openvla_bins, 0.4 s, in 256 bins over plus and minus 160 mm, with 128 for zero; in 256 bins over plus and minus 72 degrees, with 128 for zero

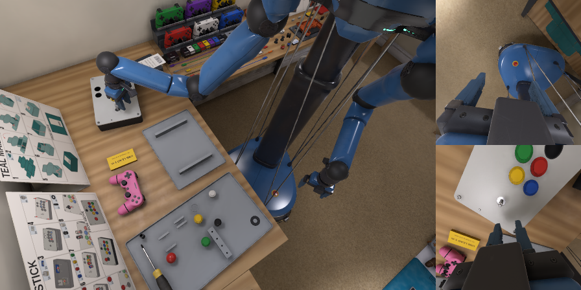R -394 -175 1016, -9 47 88, 40 -79 47, 30. L 422 201 1084, -8 47 88, -89 -43 15, 94. Base. Camera 1734, 8 -47 -88

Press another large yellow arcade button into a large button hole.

142 203 89 128 129 129 80 128 128 128 128 128 128 255 128 128 128
